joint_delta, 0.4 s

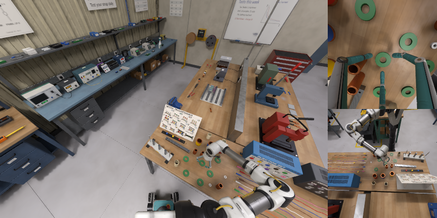R joints 60 79 -83 106 -103 71 69, 392 -386 34, 0 0 -100, -77 64 0, 70, tips 0 -41 200, 36 21 200, -36 21 200. Torso joints 491. Base. Camera 55 -13 1137, 68 -1 -73, -2 -100 -1

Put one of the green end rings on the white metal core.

R492494496492494489501501t500500500i500500500m500500500 B500500500
